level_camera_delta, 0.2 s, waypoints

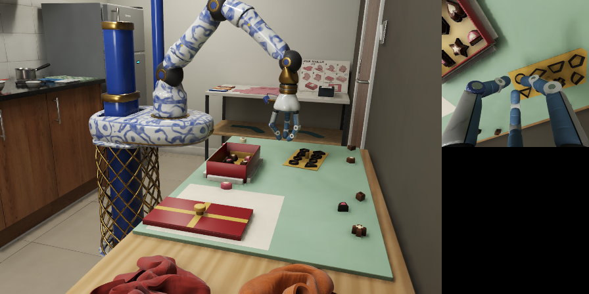R 227 316 1199, -1 100 0, 97 1 23, 21, tips 0 -18 146, 16 9 146, -16 9 147. Base. Camera 424, 1 29 96, 100 -2 0

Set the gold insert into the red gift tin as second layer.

R553508523500479499500t500500500i500500500m500500500 B500500500
